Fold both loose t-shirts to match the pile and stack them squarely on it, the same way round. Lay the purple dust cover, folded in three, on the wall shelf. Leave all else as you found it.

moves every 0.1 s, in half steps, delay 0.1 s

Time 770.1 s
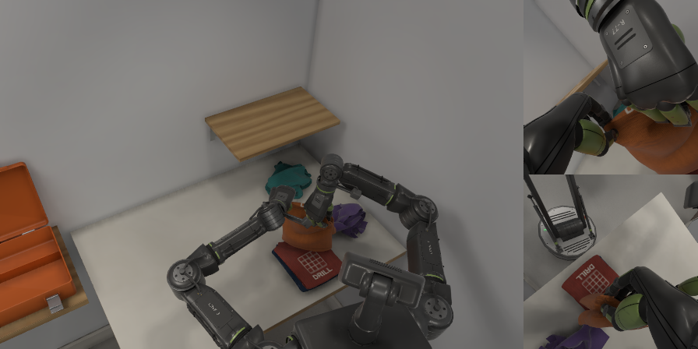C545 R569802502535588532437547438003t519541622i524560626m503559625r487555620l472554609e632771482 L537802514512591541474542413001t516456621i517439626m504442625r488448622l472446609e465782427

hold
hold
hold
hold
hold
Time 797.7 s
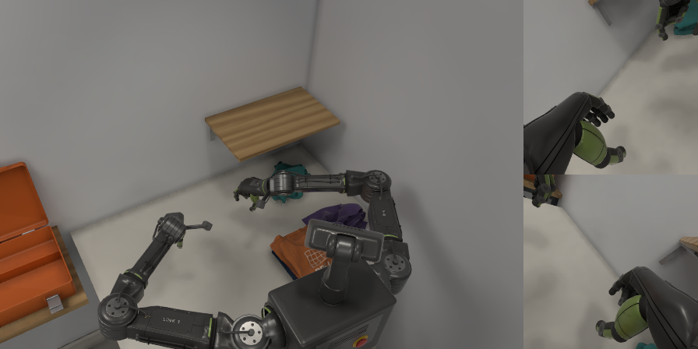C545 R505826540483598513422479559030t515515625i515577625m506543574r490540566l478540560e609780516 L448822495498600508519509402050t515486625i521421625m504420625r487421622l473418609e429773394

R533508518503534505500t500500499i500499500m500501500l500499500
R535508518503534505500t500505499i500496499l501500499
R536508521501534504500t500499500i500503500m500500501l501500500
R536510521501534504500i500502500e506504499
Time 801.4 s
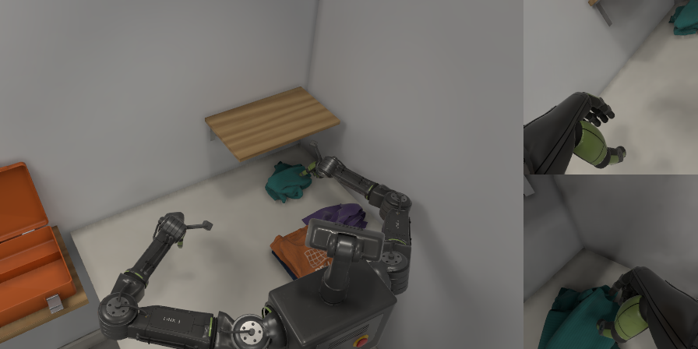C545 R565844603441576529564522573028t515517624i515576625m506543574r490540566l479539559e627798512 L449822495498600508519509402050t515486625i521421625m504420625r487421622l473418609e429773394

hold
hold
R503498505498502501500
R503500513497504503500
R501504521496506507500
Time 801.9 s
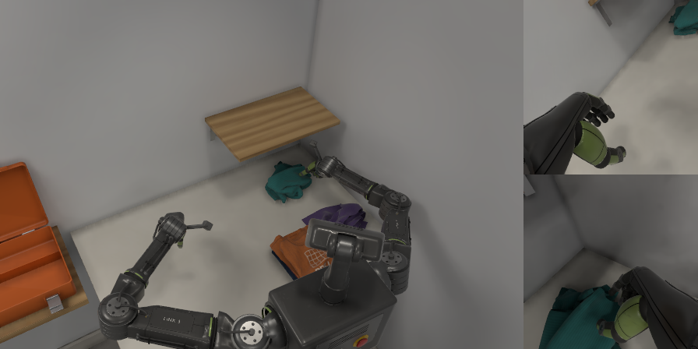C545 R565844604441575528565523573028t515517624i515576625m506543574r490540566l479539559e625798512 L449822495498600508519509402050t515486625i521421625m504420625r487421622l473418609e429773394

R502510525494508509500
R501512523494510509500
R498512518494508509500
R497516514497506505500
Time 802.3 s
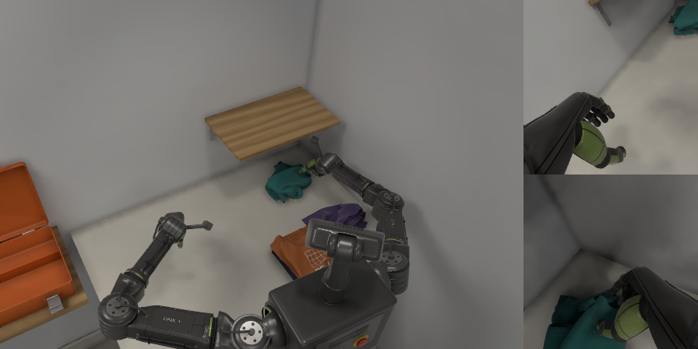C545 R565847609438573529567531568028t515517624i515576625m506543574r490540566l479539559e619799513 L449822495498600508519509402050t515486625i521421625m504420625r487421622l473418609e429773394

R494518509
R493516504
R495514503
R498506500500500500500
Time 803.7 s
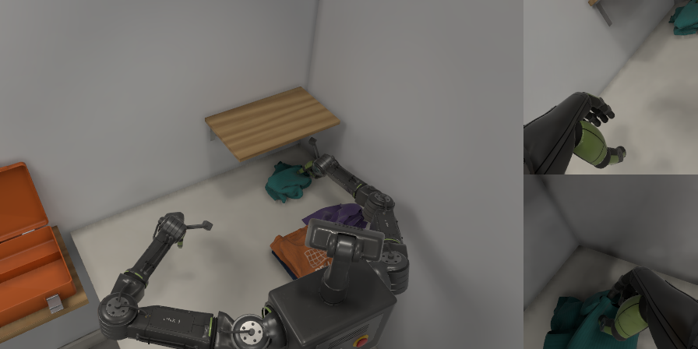C545 R563852611437572529568532566008t516530622i516564623m506543572r490540564l479539557e614801514 L449822495498600508519509402050t515486625i521421625m504420625r487421622l473418609e429773394

R499496494t501513497i501488497m500500497r500500497l501500498
R499496494t500508498i501492498m500500497r500500497l501501498
R499496496t500507499i501493499m500500497r500500497l501501498
R497496495t500508498i501492498m500500497r500500497l500500498
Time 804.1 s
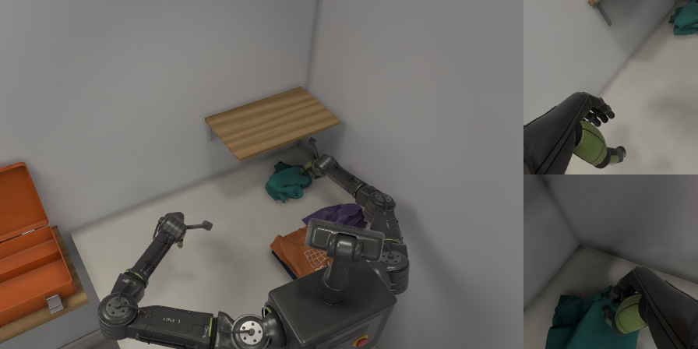C545 R562851610437572529568532566000t517539621i517556622m506543569r490540561l479540555e615801514 L449822495498600508519509402050t515486625i521421625m504420625r487421622l473418609e429773394

R497496495t500509498i501491498m500500497l500500498
R497496495t500510497i501489497m500500497r500501497l500500498
Rm500500497l500501498
R499496496t501512496i502487495m500501498e498492501
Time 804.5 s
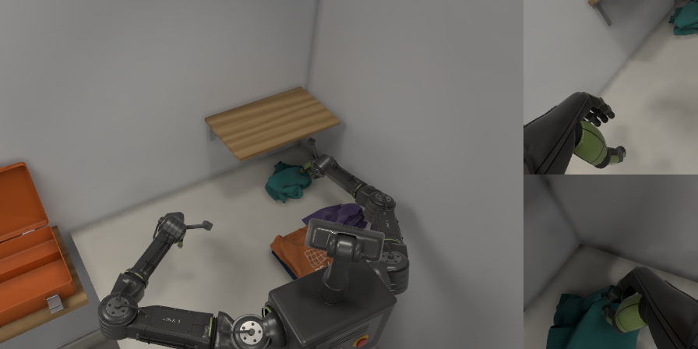C545 R561851610437572529568532566000t516539622i516556623m506543565r491540558l479540553e615801514 L449822495498600508519509402050t515486625i521421625m504420625r487421622l473418609e429773394

R497496493t500513496r499501499
Ri502487495m500501499l500501499
R497496495t501513495m500501499r499501499
R497496495t501514495i503486495r500502499
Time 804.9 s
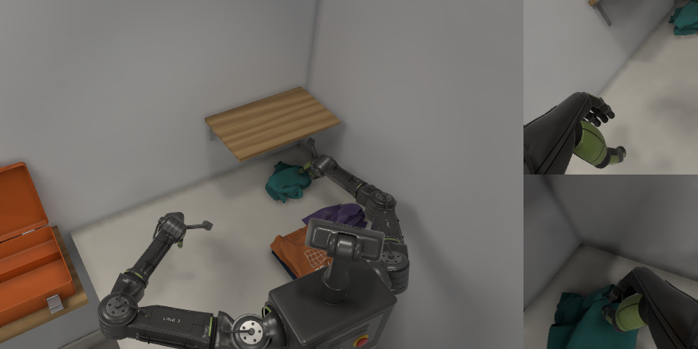C545 R561851609437572529568532566000t516540622i516556624m506545563r490541557l478542551e615800514 L449822495498600508519509402050t515486625i521421625m504420625r487421622l473418609e429772394

R497494495
R499496496i503485494
hold
Rt500515494
hold
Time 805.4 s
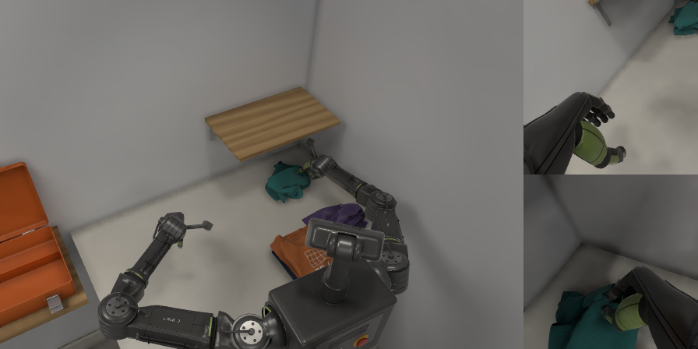C545 R560851609437572529568532566000t517540623i518556624m506545563r490543556l478542551e615800514 L449822495498600508519509402050t515486625i521421625m504420625r487421622l473418609e429772394

hold
R501490488503500497500
R498480475506498493500
R494472464506496491500
R492470455509496488500
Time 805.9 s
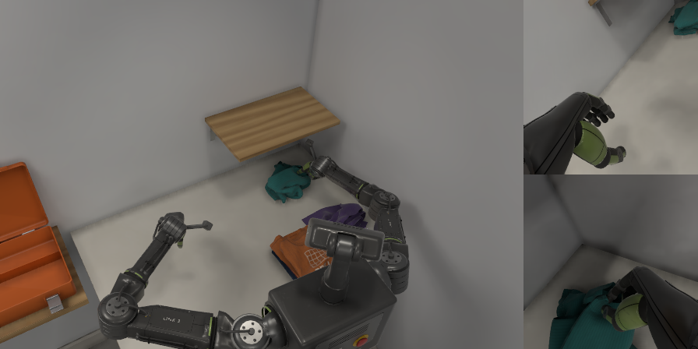C545 R560848604440574531568527568000t517540623i518556624m506545563r490543556l478542551e620799513 L449822495498600508519509402050t515486625i521421625m504420625r487421622l473418609e429772394

R487472452512492484500
R480474452512488482500
R474478453511488480500
R472480452511488480500
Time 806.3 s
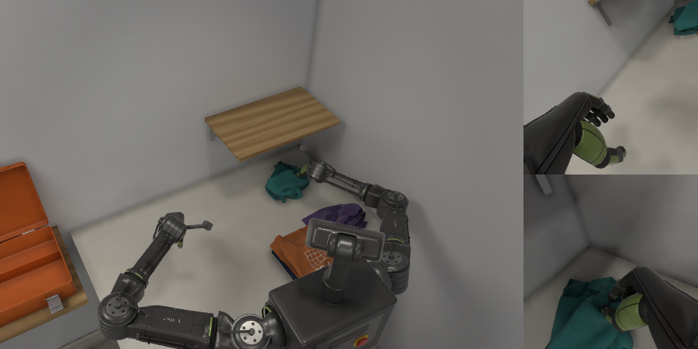C545 R557843596447578533567514573000t517540623i518556624m506545563r490543556l478542551e624797512 L449822495498600508519509402050t515486625i521421625m504420625r487421622l473418609e429772394

R466482453511486480500i501484493e495488503
R464484453510486482500e488490506
R468488462509490486500e487492505
R476494472507492489500i503484494e485498505
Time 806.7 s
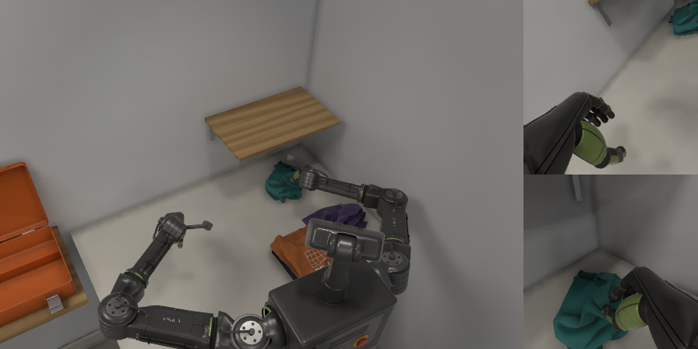C545 R549840585456583536560497580000t517540623i516556624m506545563r490543556l478542551e623795513 L449822495498600508519509402050t515486625i521421625m504420625r487421622l473418609e429773394

R487496485
R497500495500498498500
R502498499t500515494
R502498499i502484493
hold
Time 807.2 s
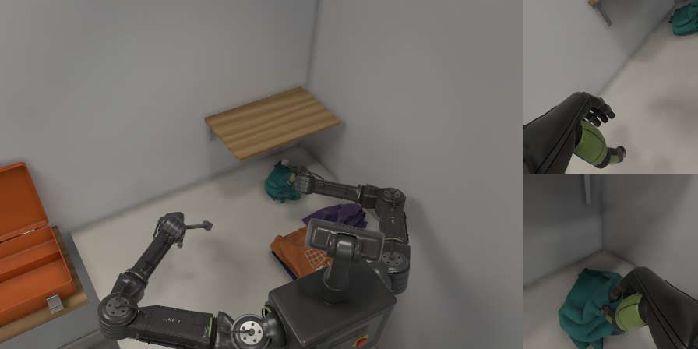C545 R548840584458583536558494581000t517540623i517556625m506545563r490543556l478542551e622795513 L449822495498600508519509402050t515486625i521421625m504420625r487421622l473418609e429773394

hold
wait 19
R490498489503496497500 L497498495
R478496479508490492500 L492498490502502500500
R463494467512484484500 L485498484504504501500
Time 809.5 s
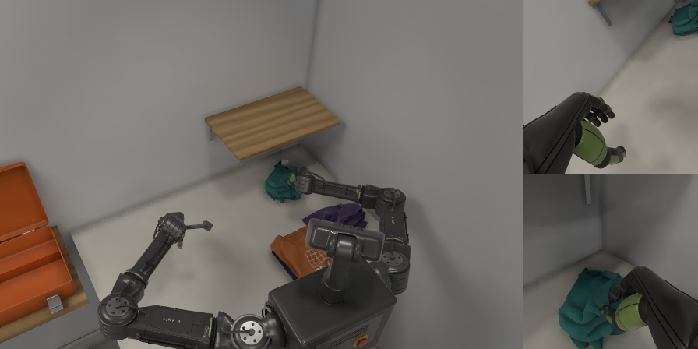C545 R546840582458584536556492582000t517540623i516556624m506545563r490543556l478542551e621795514 L448822494498600509519509402050t515486625i521421625m504420625r487421622l473418609e429773393

R452492458515482481500 L482496479506504501500
R447490455517480479500 L478496479506504499500
R447490453515478479500e466494506 L478496479504504499500
R447488453515478479500e459490507 L479496477504504501500
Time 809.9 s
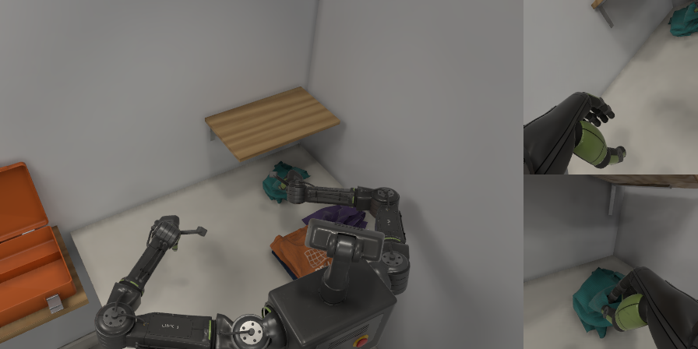C545 R536839574466585540542476588000t517540623i516556624m506545563r490543556l478542551e615795515 L444822491498599513516513402050t515486625i521421625m504420625r487421622l473418609e428775386

R447486455517478479500e455490506 L479494477504504501500
R443486454515478479500e456492504 L479494477504504501500
R443484454515478481500e452492503 L479494477504504501500
R441484452515476481500e456490502 L477496474506504501500
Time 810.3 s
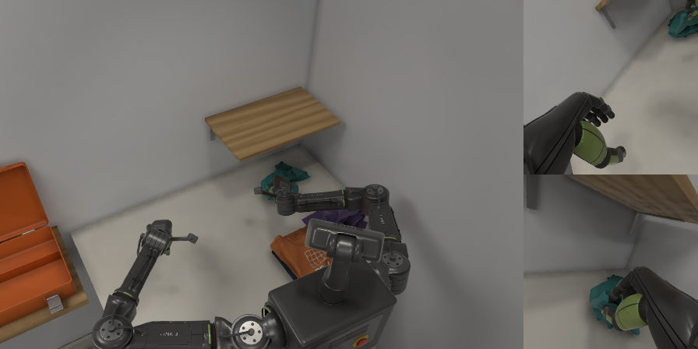C545 R524836564472585545522460589000t517540623i516556624m506545563r490543556l478542551e606793516 L439821486498599515513516402050t515486625i521421625m504420625r487421622l473418609e429776379

R443484452514476483500e459490501 L478494472506506501500
R441476452513474487500e465488500 L476492470508506500500
R438472449511470490500e463482500 L472492469508508500500
R434470448509468490500 L470494468508508500500
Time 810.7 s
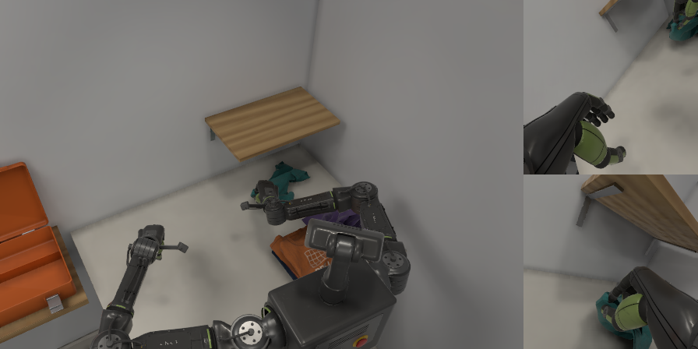C545 R512833556474584548502451587000t518540623i516556624m506545563r490543556l478542551e599791516 L434820481498598520509520402050t515486625i521421625m504420625r487421622l473418609e429778372

R432464447509468490500 L471492467508508500500
R432458447511470490500 L471492467508508500500
R434456450511470490500e456468494 L471490467508508502500
R438454451509470490500 L475490467508506502500
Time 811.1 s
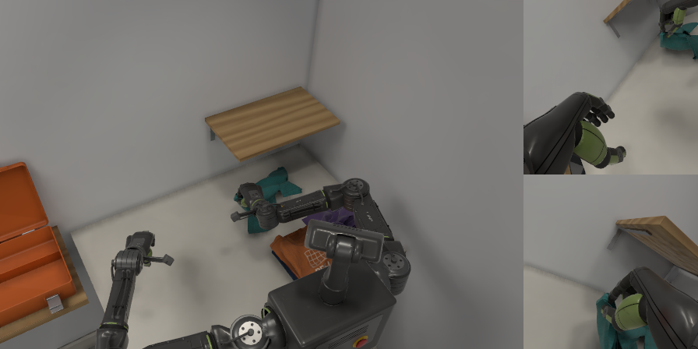C545 R497825544470583548478445581000t518540623i516556624m506545563r490543556l478542551e591787515 L427819474500596526503526404050t515486625i521421625m504420625r487421622l473418609e432781363

R441450452509470490500 L477490468508506500500
R447448455510470492500 L482490469508508500500
R452444458510472494500e477464493 L488490473508508500500
R456440459510476500500e474460490 L491492475508508500500
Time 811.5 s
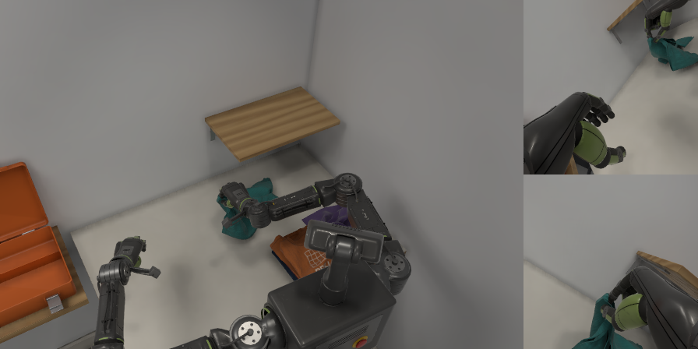C545 R483815534466582546457443569000t518540623i516556624m506545563r490543556l478542551e584780514 L421818467501595532498532405050t515486625i521421625m504420625r487421622l473418609e434782356

R459434458509482506500e476470490 L495492476508506500500
R461428456508484508500e474472488 L498492473508506500500
R463416456510486511500e480468489 L500488473508506500500
R467410455510486511500t499515494e480464487 L500490473508506500500
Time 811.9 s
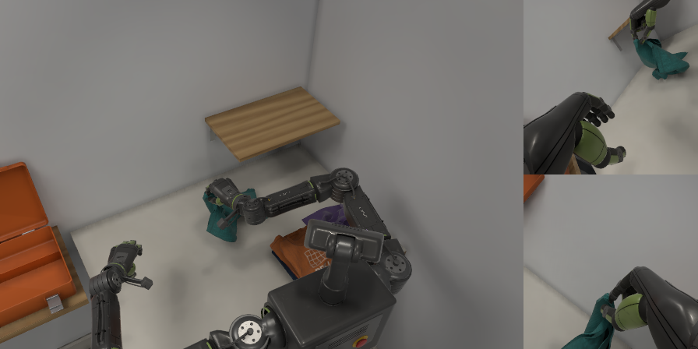C545 R473801525457578546448437558000t518540623i516556624m506545563r490543556l478542551e579772512 L420816462503592538493539408050t515486625i521421625m504420625r487421622l473418609e437783350

R471406458510486511500e485460486 L502490476508506500500
R475404459510484511500e491462488 L503490476509506498500
R480402463510484511500e493460486 L503488476509506498500
R485400466508484510500e497460487 L503486478508506500500
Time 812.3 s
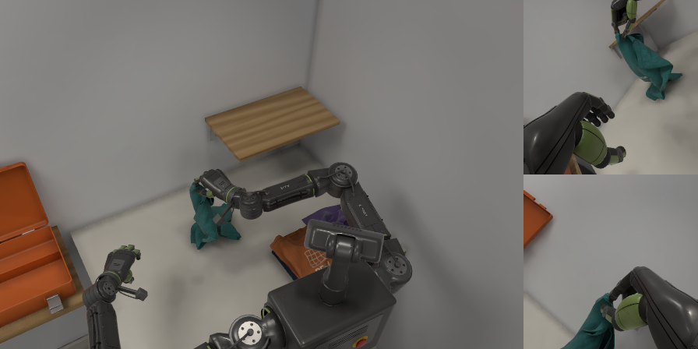C545 R465781516447571546447429547000t519540623i516556625m506545563r490543556l478542551e576764509 L419814457506590544489545411050t515486625i521421625m504420625r487421622l473418609e439784345

R491402469508486510500e499462487 L503488480508506500500
R494402474508490510500e499460485 L504488482511506498500
R497406477508494510500e496460483 L502488484511504498500
R499404477508496510500e496460481 L502488484511504498500
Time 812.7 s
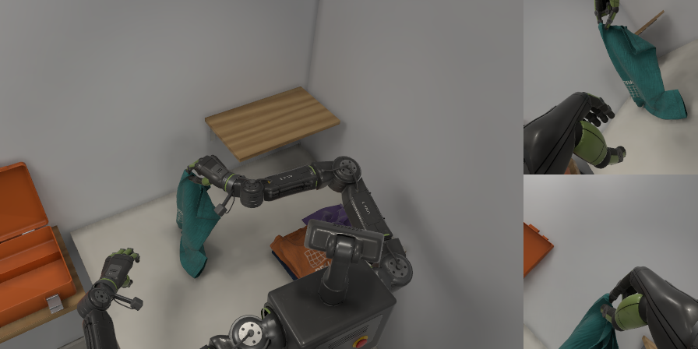C545 R461757508437563545449422537000t519540623i516556625m506545563r490543556l478542551e576753505 L420812453509585551486552416050t515486625i521421625m504420625r487421622l473418609e442786341

R501402478506496510500e497460479 L504490484509504498500
R503400480506496510500e497460477 L504488484509502498500
R505398481506498510500e495460476 L503486486511502498500
R506398483506498510500e496460474 L505488487511504498500
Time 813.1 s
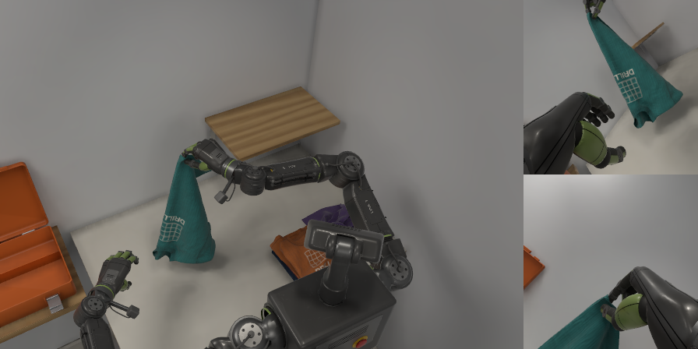C545 R460736504431556546453417531000t519541623i516556625m506545563r490543556l478542551e576744500 L420810450511581557485558420050t515486625i521421625m504420625r487421622l473418609e445788338

R508400485506498510500e498462475 L505488489511504498500
R509420488504498507500e499472479 L504490493507502497500
R509440490505498505500e498480483 L503492495504502499500
R505468495i503483493 L503494497
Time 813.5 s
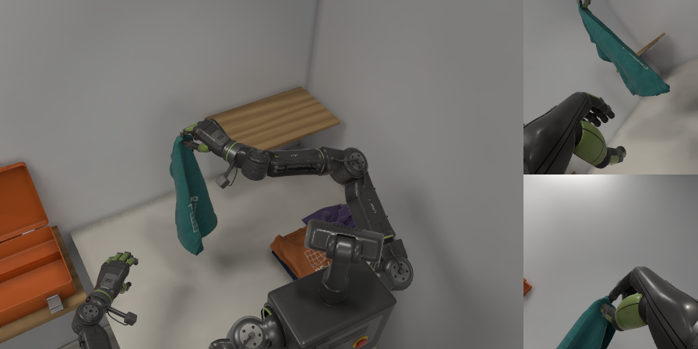C545 R461719501428551547457414528000t519541623i516556625m506545563r490543556l478542551e576738497 L420808448513577562484563424050t515486625i521421625m504420625r487421622l473418609e445789337

L502496499502500500500
R504498501500500502500
hold
hold
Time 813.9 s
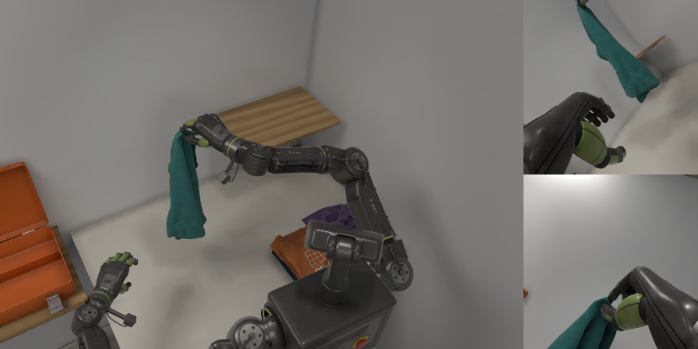C545 R461715500427550547458413527000t519541623i516556625m506545563r490543556l478542551e576737496 L420807448514576563484564425050t515486625i521421625m504420625r487421622l473418609e446790337

hold
hold
hold
R506498499
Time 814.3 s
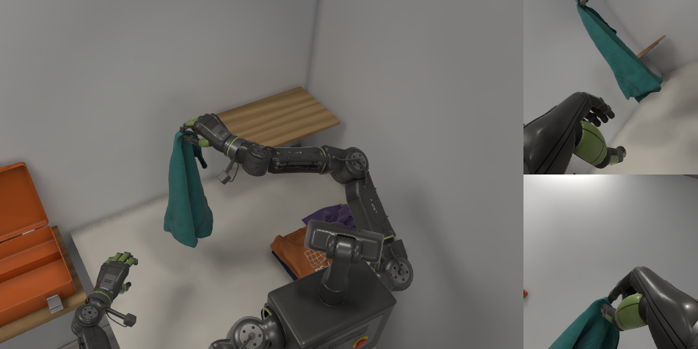C545 R461715500427550547458413527000t519541623i516556625m506545563r490543556l478542551e576737496 L420807448514577563484564425050t515486625i521421625m504420625r487421622l473418609e446790337

hold
hold
hold
hold
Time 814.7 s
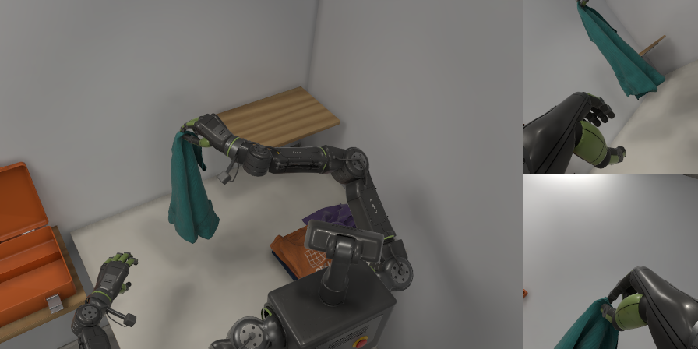C545 R462715500427550547458413527000t519541623i516556625m506545563r490543556l478542551e576737496 L420807448514577563484564425050t515486625i521421625m504420625r487421622l473418609e446790337

hold
hold
hold
hold
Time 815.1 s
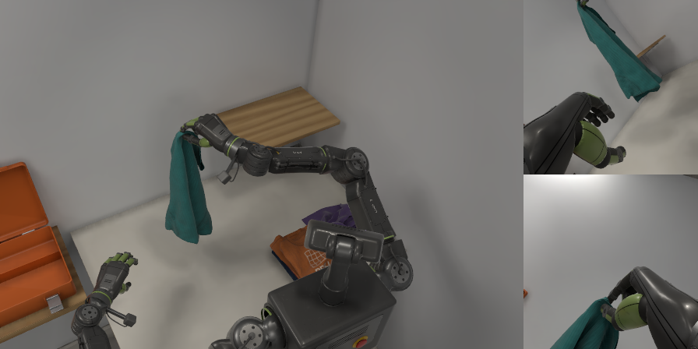C545 R462715500427550547458413527000t519541623i516556625m506545563r490543556l478542551e576737496 L420807448514577563484564425050t515486625i521421625m504420625r487421622l473418609e446790337

hold
hold
R504498501
hold
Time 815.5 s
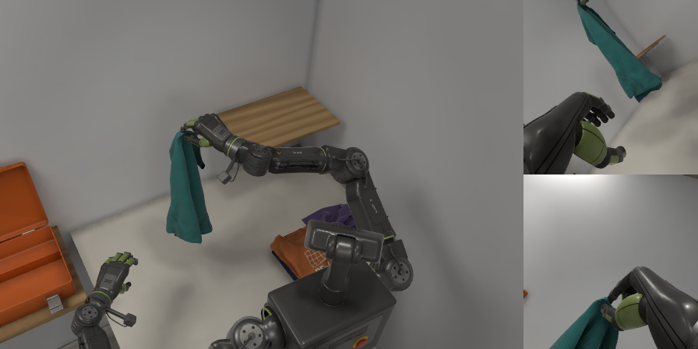C545 R462715500427550547458413527000t519541623i516556625m506545563r490543556l478542551e576737496 L420807448514577563484564425050t515486625i521421625m504420625r487421622l473418609e446790337

hold
R504498499
hold
hold
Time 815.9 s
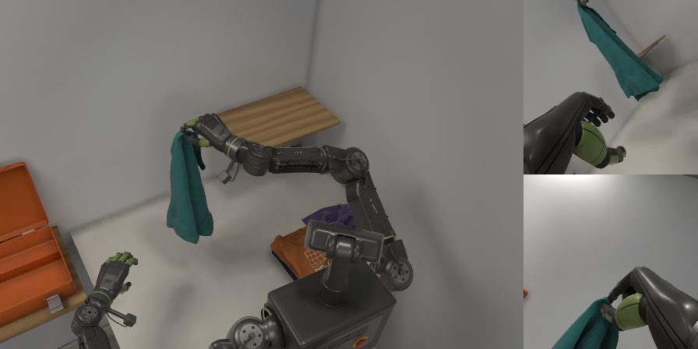C545 R462715501427550547458413527000t519541623i516556625m506545563r490543556l478542551e576737496 L420807448514577563484564425050t515486625i521421625m504420625r487421622l473418609e446790337

hold
hold
hold
hold
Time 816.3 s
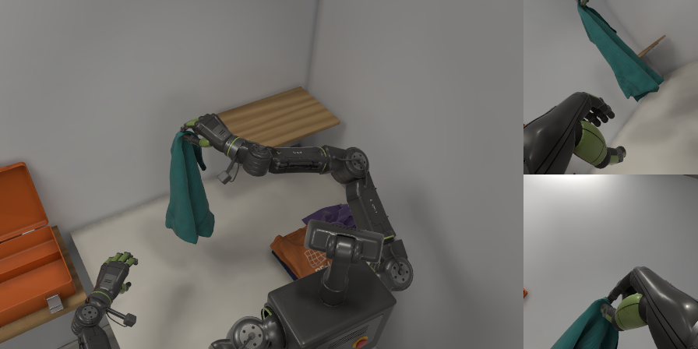C545 R462715501427550547458413527000t519541623i516556625m506545563r490543556l478542551e576737496 L420807448514577563484564425050t515486625i521421625m504420625r487421622l473418609e446790337

hold
hold
hold
hold
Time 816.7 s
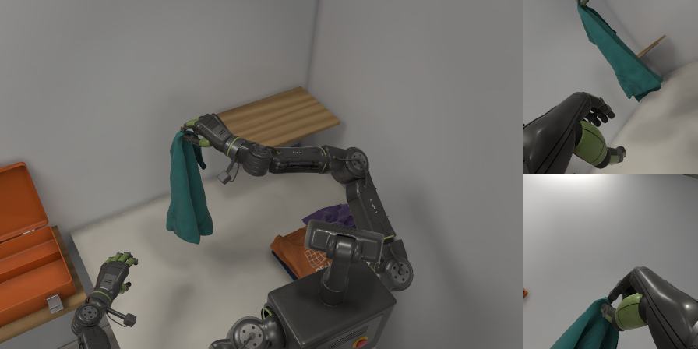C545 R462715501427550547458413527000t519541623i516556625m506545563r490543556l478542551e576737496 L420807448514577563484564425050t515486625i521421625m504420625r487421622l473418609e446790337

hold
hold
hold
hold
